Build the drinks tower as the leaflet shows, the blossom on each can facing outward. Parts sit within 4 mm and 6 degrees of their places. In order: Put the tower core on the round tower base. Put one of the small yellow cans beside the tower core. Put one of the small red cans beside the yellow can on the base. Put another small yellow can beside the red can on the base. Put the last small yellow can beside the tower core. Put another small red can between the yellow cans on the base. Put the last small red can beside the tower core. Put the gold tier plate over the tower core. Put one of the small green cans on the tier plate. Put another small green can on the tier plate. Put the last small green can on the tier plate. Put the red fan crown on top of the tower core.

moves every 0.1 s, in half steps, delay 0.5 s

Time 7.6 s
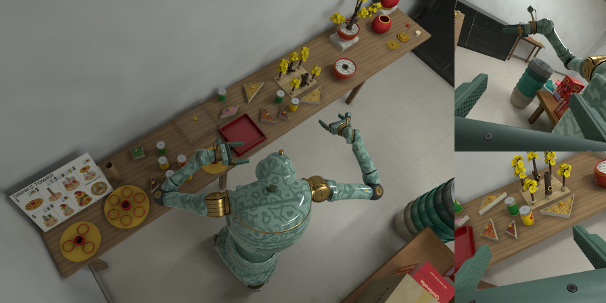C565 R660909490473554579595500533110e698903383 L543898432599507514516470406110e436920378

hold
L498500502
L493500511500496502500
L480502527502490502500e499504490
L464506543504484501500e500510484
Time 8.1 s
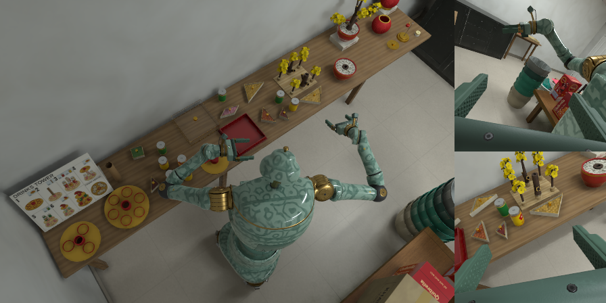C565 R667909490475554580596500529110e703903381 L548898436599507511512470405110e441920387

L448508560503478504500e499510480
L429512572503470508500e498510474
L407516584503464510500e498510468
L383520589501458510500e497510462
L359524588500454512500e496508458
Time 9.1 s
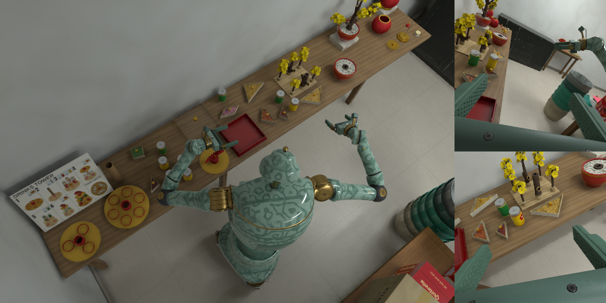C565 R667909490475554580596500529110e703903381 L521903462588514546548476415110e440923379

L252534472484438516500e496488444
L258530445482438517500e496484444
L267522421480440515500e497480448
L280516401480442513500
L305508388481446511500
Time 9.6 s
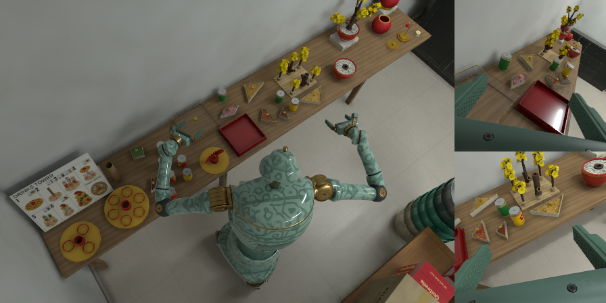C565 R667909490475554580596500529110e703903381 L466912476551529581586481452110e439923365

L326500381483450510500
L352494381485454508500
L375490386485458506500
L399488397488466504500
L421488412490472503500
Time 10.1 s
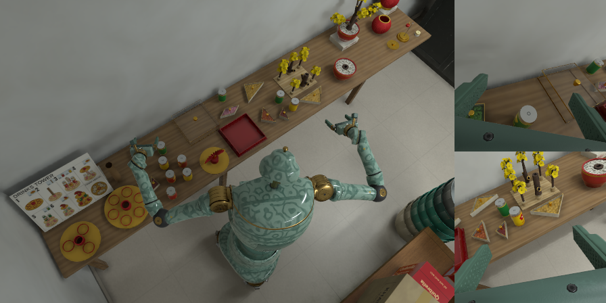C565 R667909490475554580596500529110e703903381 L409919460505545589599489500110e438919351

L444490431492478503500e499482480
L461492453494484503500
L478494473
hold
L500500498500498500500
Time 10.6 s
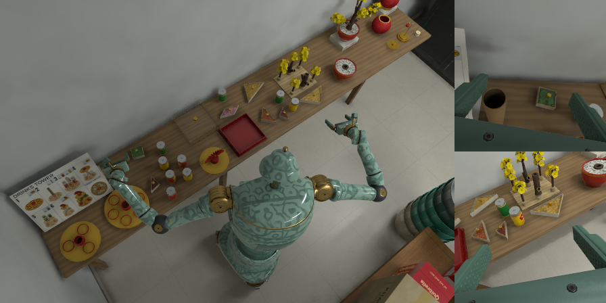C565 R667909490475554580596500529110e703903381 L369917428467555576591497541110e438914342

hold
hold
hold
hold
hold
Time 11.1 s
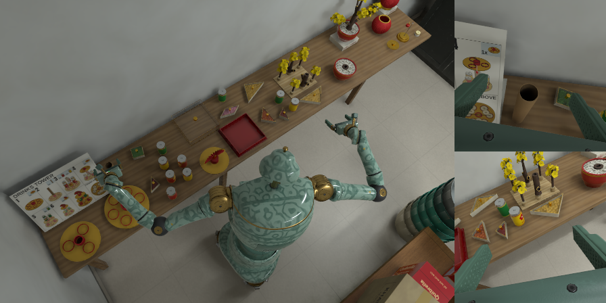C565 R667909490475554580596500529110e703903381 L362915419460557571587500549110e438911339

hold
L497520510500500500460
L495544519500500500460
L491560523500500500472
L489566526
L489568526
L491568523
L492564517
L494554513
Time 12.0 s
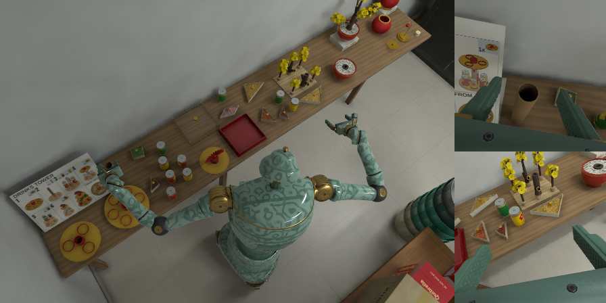C565 R667909490475554580596500529110e703903381 L361920421459557571587500550070e438912340

L495540509498500500500
L499528506
L500514502
hold
hold
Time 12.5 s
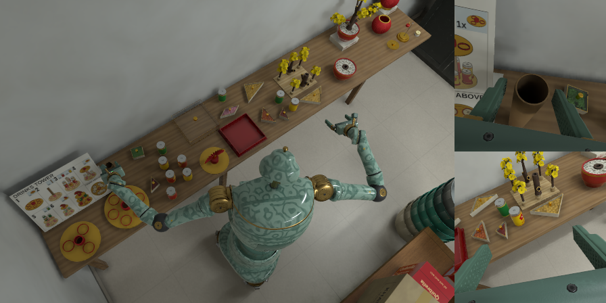C565 R667909490476554580596500529110e703903381 L359939428459557571587500550062e438917346

L500498498500500500475
hold
hold
hold
hold
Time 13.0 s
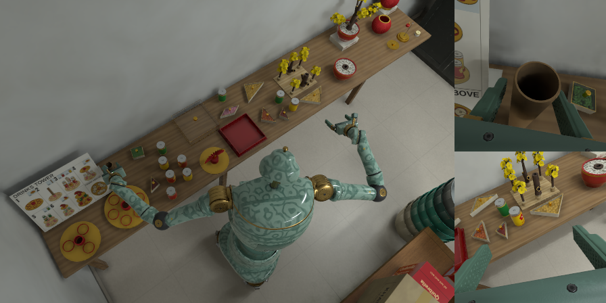C565 R667909490475554580596500529110e703903381 L358945430459558571587500550062e439919348

hold
L502478498500500500495
L503458492
L510450472
L517454451
L525456430
L531460417
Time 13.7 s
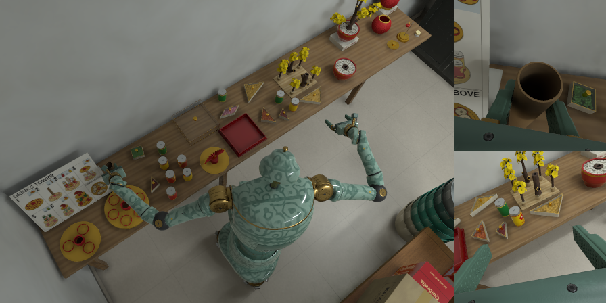C565 R667909490475554580596500529110e703903381 L358945430459558571587500550039e439919348

L536464410
L538466408
L538470408e545514443
L534478411e544512450
L530490423
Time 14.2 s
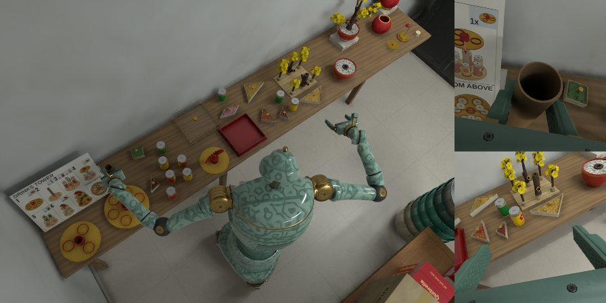C565 R667909490475554580596500529110e703903381 L361935422459558570587500550039e441917338

L524500438
L517514461502500500500
L509524481
L505518493
hold
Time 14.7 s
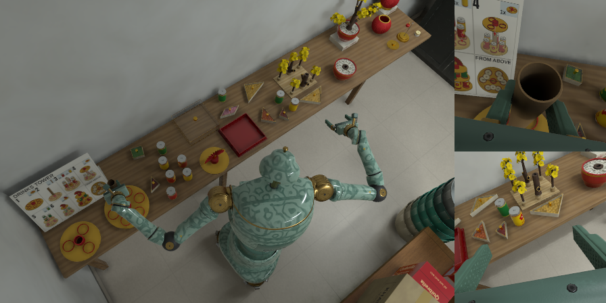C565 R667909490475554580596500529110e703903381 L370926398459558571587501550039e452920322

hold
hold
L503498504500500500507
L505500507
L503506506
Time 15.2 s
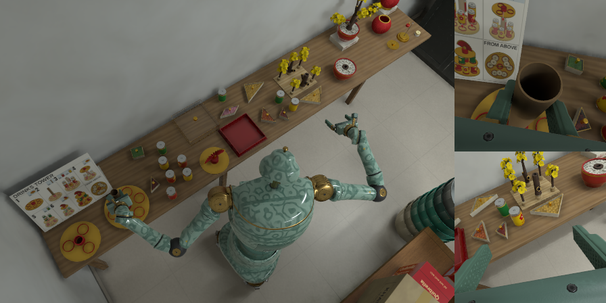C565 R667909490476554580596500529110e703903381 L375928386459557571587500550039e458922317

L502514502
L500514500
L500512500
L500512500
L500516498
L500522498
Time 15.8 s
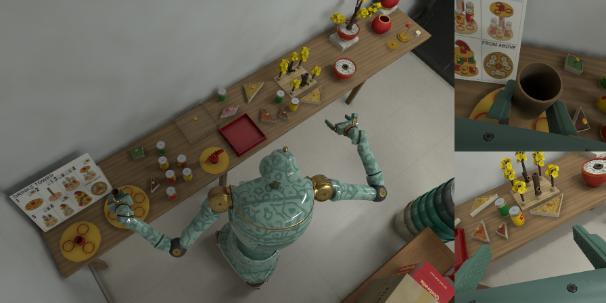C565 R667909490475554580596500529110e703903381 L376929387459557571587500550039e458923317

L502526500
L500526500
L500522500
L500514500
L500508498
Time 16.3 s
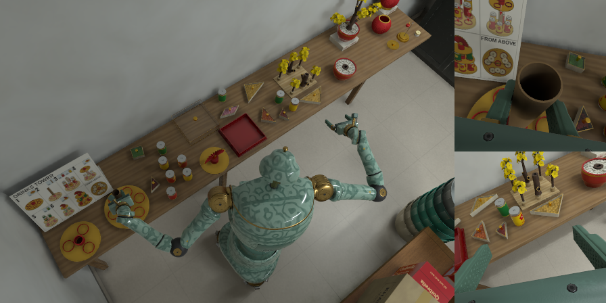C565 R667909490475554580596500529110e703903381 L376933387459557571587500550039e459924317

hold
hold
hold
L500500500498500500523
hold
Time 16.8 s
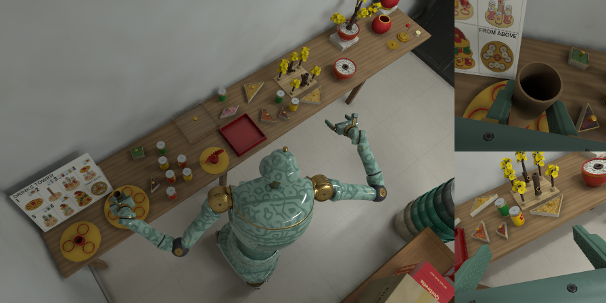C565 R667909490475554580596500529110e703903381 L376939387459557571587500550039e461927318

hold
hold
hold
hold
hold
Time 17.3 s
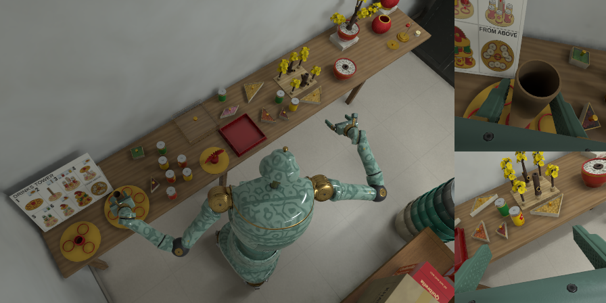C565 R667909490475554580596500529110e703903381 L376940387459558571587500550062e461927318

hold
hold
hold
hold
hold
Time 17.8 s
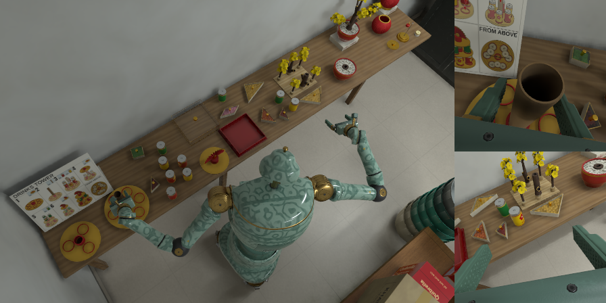C565 R667909490475554580596500529110e703903381 L376940387459558571587501550062e461927318

hold
hold
hold
hold
hold
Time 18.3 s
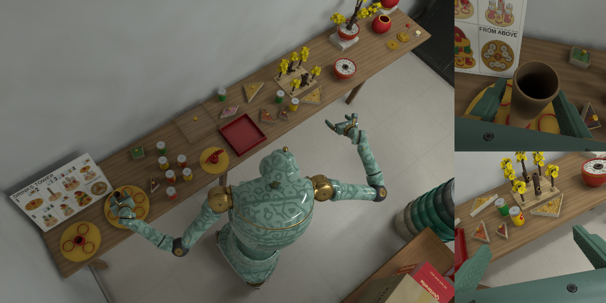C565 R667909490475554580596500529110e703903381 L376940387459558571587501550062e461927318

hold
hold
hold
L501474496
L503448495
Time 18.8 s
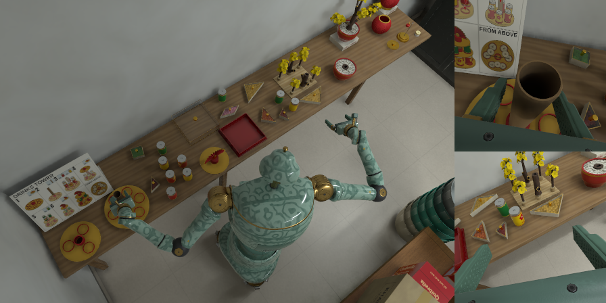C565 R667909490475554580596500529110e703903381 L376940387459558571587501550062e461927318

L499436506500502500500
L491440521500506500500
L497454549500512498500e459474524
L510468573498518498508
L529484591496522499500
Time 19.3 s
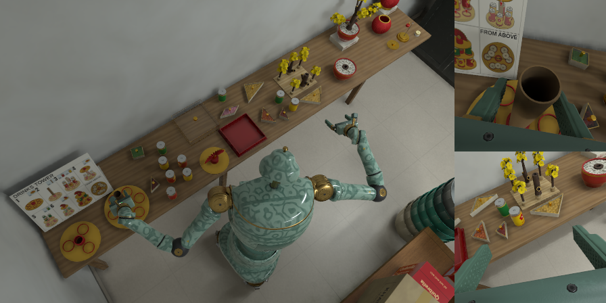C565 R667909490476554580596500529110e703903381 L376936387459558571587501550062e461926317

L544498597496526499500
L556508599498528498500
L563518592496528499500
L570528583496528499500
L577536576496528499500
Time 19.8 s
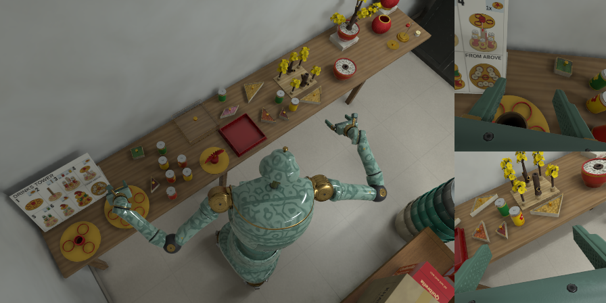C565 R667909490476554580596500529110e703903381 L377924399467559574591500541070e452919321

L580546568496528499500
L581554560496526499500
L582560549498524500500
L580564541498522500500
L577564530498518500500e513528506
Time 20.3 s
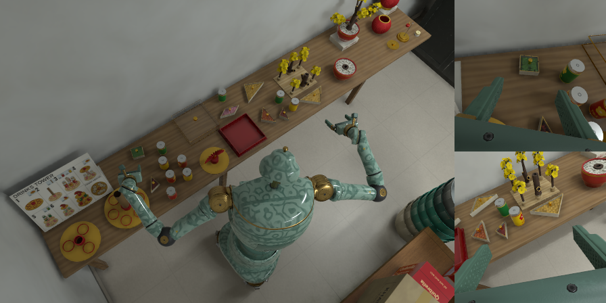C565 R667909490476554580596500529110e703903381 L394929424487563577599500516070e446916328

L569560519498512500500
L552550511500508500500
L531536508500504498500
L515520506
hold
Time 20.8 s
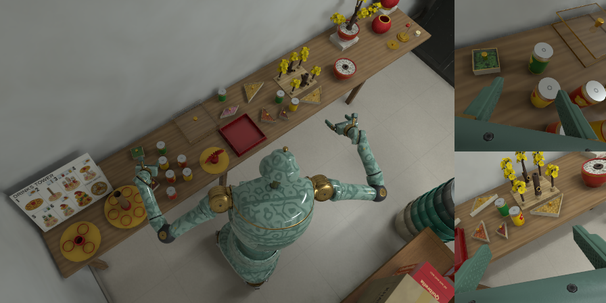C565 R667909490476554580596500529110e703903381 L415944438504565575600500494070e445920332

hold
L500498498
hold
hold
L501520520
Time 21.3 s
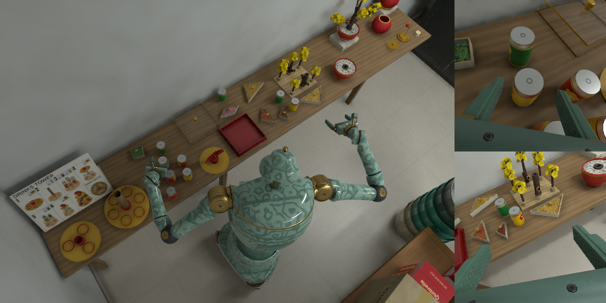C565 R667909490476554580596500529110e703903381 L425954440508566575599500489070e448925333

L503542538
L504554542500500502500
L505556536
L503548524
L502536512
L501520504
hold
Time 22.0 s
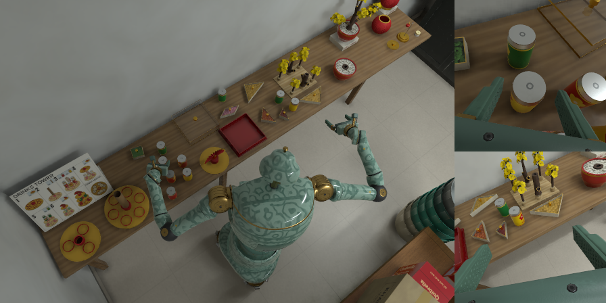C565 R667909490476554580596500529110e703903381 L426960446508566575599500489070e447926336

hold
L502498500500500500478
hold
hold
hold
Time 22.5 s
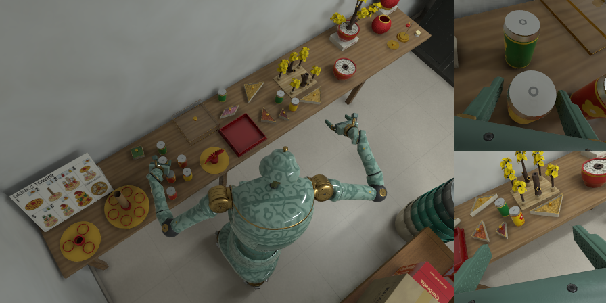C565 R667909490476554580596500529110e703903381 L426970450508566575599500489070e448930342

hold
L500500500500500500495
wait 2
L492474501500500500492
L482446500
L460424503500498500500
L440416504500496500500e470464516
L423416500502494500500
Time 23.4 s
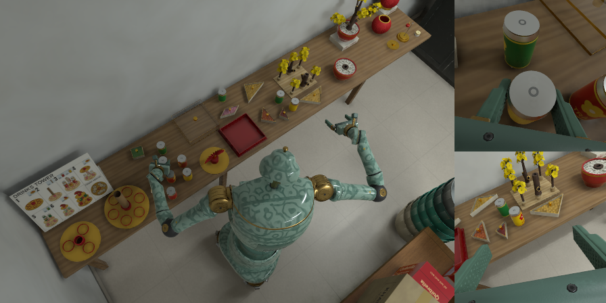C565 R667909490475554580596500529110e703903381 L426970450508566575599500489053e448930342

L418420493502492500500
L413426482500490500500
L409438470500488500500
L407448458500484502500
L408454448500482502500
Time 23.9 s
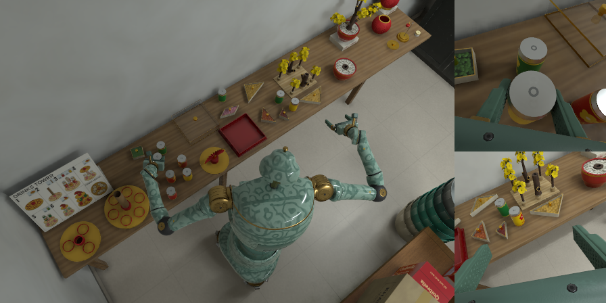C565 R667909490475554580596500529110e703903381 L418956451507566575600500491052e443924343

L411458438500482500500
L414462431500482500500
L419468424500480500500
L422472418500478500500
L427478411498478502500
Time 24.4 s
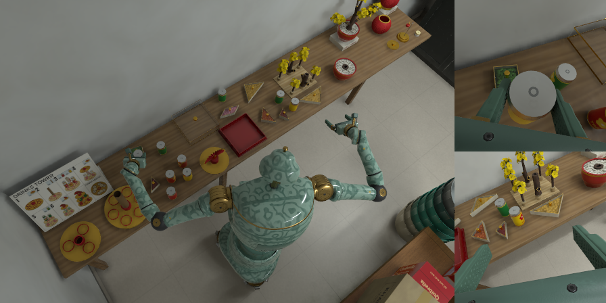C565 R667909490475554580596500529110e703903381 L397939446501566575600499499052e437913346

L429484407498478502500
L434492402500476500500
L442502399500476500500
L447518394498476500500
L457532393498476500500
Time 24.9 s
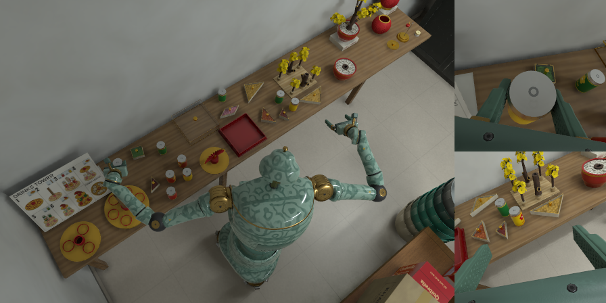C565 R667909490475554580596500529110e703903381 L371928427487565575598499518052e435908344

L469546395500478500500
L482558400500478500500
L498570411498480500500e534546469
L515578431498484502500e538556470
L532582457500490500500e549562473
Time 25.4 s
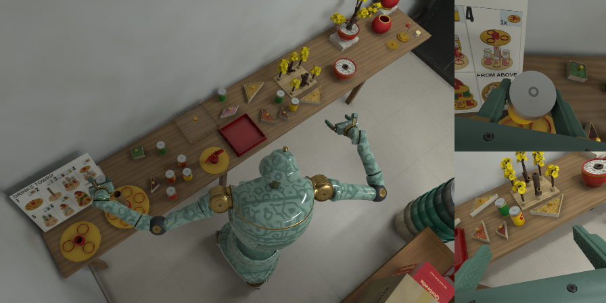C565 R667909490475554580596500529110e703903381 L354927401472566570593500538052e436906339

L546578480500496500500
L540566495
L526550500
L512528500
hold
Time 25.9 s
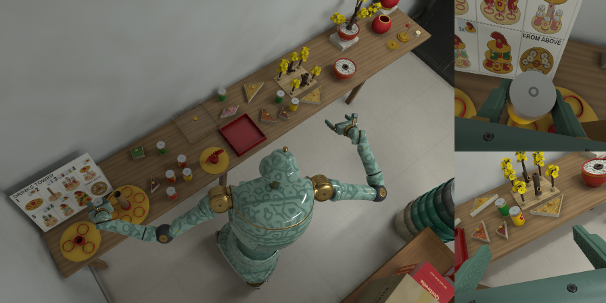C565 R667909490475554580596500529110e703903381 L351943377459566563584500554052e444916330

L502498500
hold
L500498500500500500505
L500504498500498500500
L500510498
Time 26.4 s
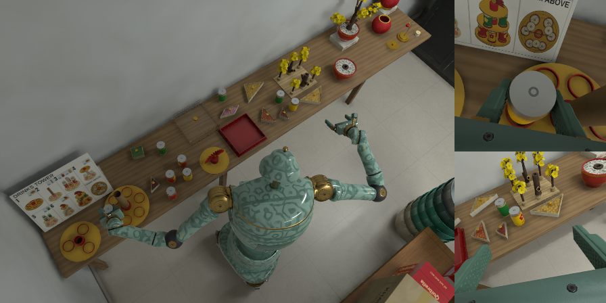C565 R667909490476554580596500529110e703903381 L359959374458565563583500556052e453927327

L500514498
L500516500
L500514500
L502510500
L502506498
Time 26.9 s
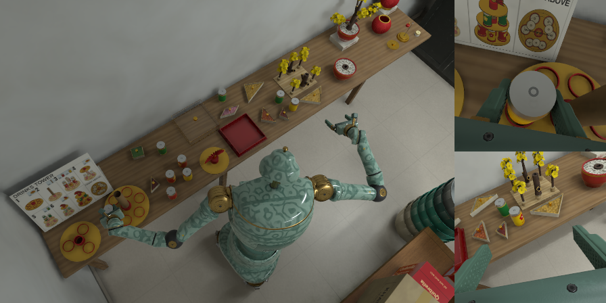C565 R667909490476554580596500529110e703903381 L359960374458566562583500556052e453927327

hold
hold
hold
hold
L500500500500500500517
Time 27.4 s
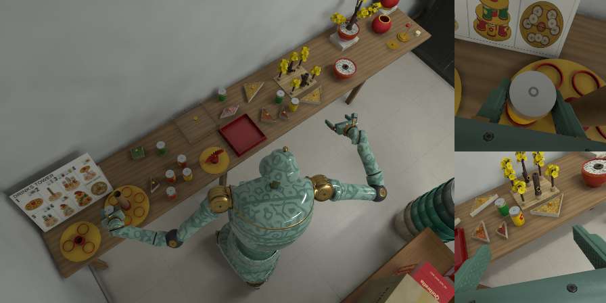C565 R667909490476554580596500529110e703903381 L359964374457566562583500556053e454929328

hold
hold
hold
hold
hold
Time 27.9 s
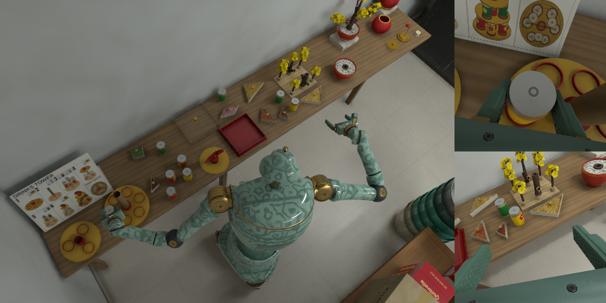C565 R667909490476554580596500529110e703903381 L359964374457565562583500556053e454929328

hold
hold
hold
hold
hold
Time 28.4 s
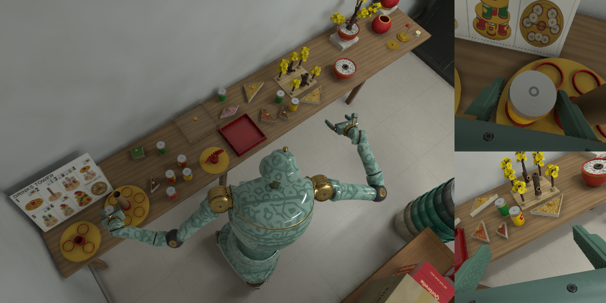C565 R667909490475554580596500529110e703903381 L359964374457566562583500556070e454929328

hold
L503476494
L510454486
L525452476500502500500
L541460472500506500500e529496462
L566470479500514500500e542502456
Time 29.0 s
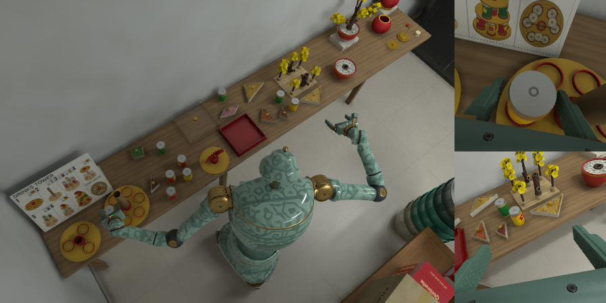C565 R667909490475554580596500529110e703903381 L359964374457566562583500556070e454929328

L588480494498522498500e550504455
L602488510498526498500e553506458
L605490528498528498500e550508467
L603492542498530498500
L598490553498530498500
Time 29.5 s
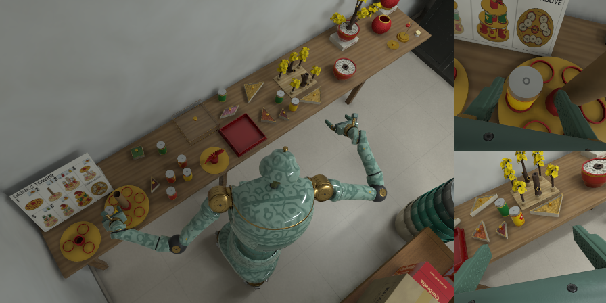C565 R667909490476554580596500529110e703903381 L366954369459566563584501554070e458927321

L595488560498528498500
L592488566498528498500
L586490571497526496500e504506501
L583490577497528496500
L578490580500528498500
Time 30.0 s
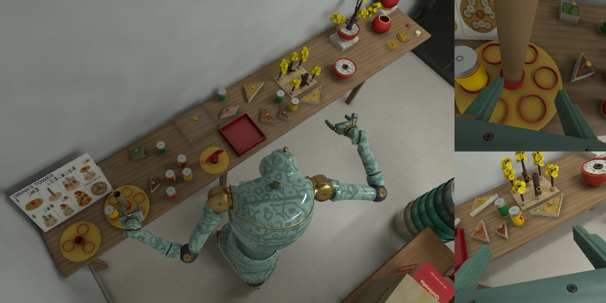C565 R667909490476554580596500529110e703903381 L390951374474568569594501535070e471928311

L576492582498528500500
L574496585498528500500
L571500587498528498500
L567504590498526498500e455508542
L565506590498526500500e451506551
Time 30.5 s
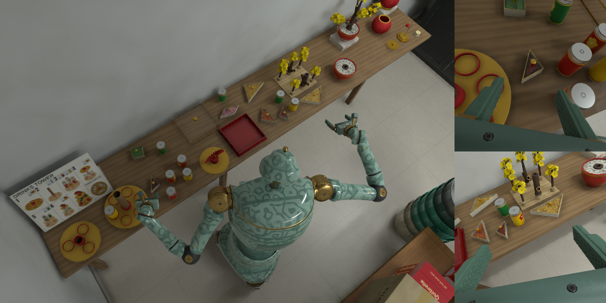C565 R667909490476554580596500529110e703903381 L414949391492570571599500511070e474929309

L561508591498526500500e447506558
L555510591498522500500
L547514590498514500500
L540516583500510500500
L527516567
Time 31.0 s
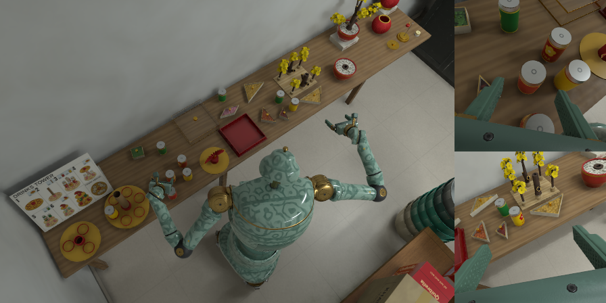C565 R667909490476554580596500529110e703903381 L436948416511572568599500484070e465929317

L517516548
L508510525
hold
L500500500
hold
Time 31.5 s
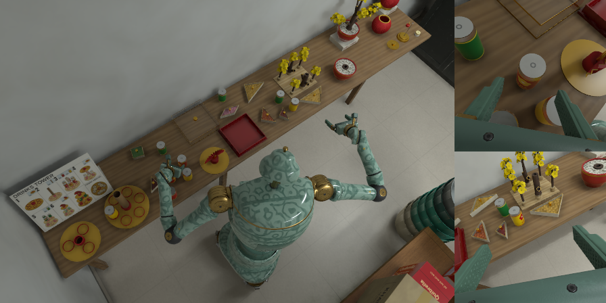C565 R667909490476554580596500529110e703903381 L449952439521573564595500469070e452930333

L500504502
L507520519
L511540537
L512554541500500502500e511528533
L511560535
L509550521
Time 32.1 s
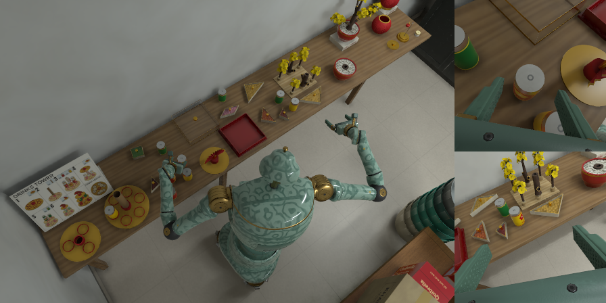C565 R667909490475554580596500529110e703903381 L451954444521573565595500469070e450931338

L506536511
L503518504
hold
hold
L500500500500498500479
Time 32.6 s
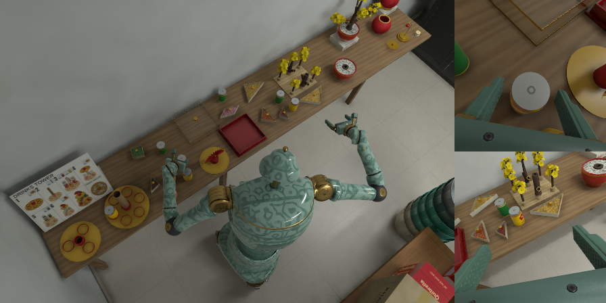C565 R667909490476554580596500529110e703903381 L453965452521573565595500469070e452936345

hold
L500500500500500500500
hold
hold
hold
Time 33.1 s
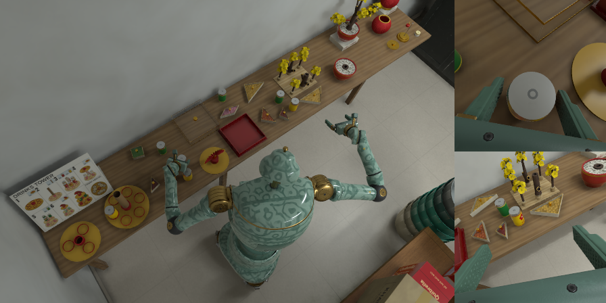C565 R667909490475554580596500529110e703903381 L454970453521573565595500469070e453938346

L500498498500500500495
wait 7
L498472498500500500492
L497442494
L492418487
L487404478500498500500e476466489
L474404461500494500500
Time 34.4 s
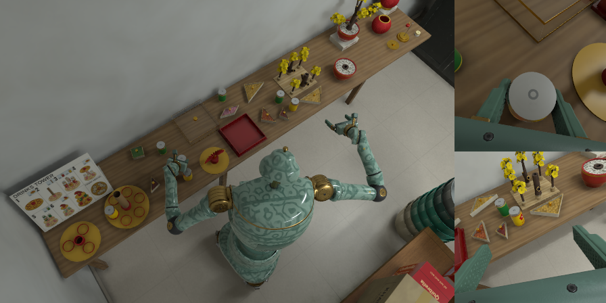C565 R667909490475554580596500529110e703903381 L454970453521573565595500470053e453938346

L464416442502492500500
L453438426502488500500
L446458415500484500500
L441474409500484500500
L439486406500482500500
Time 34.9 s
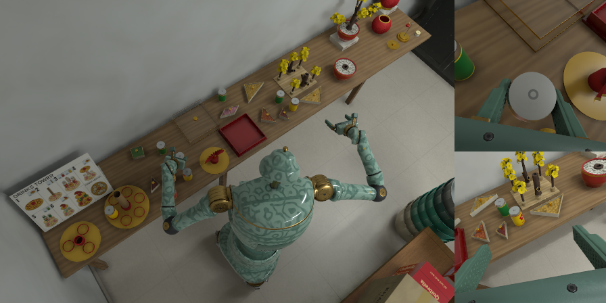C565 R667909490475554580596500529110e703903381 L452955450520573565596500470053e448932345

L438494404500480500500e547506443
L438500404500480500500e547506449
L440506403500482498500e546500451
L440510401498482500500e544496456
L438514402498480500500
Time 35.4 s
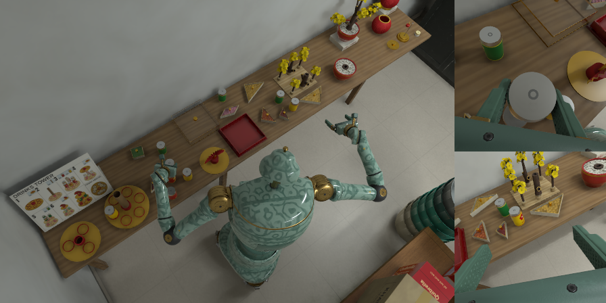C565 R667909490475554580596500529110e703903381 L440940431512573567598501482053e452928330

L438518404500480500500
L437522406500480500500
L433524408500478500500
L426524415500474500500
L417524423498468500500
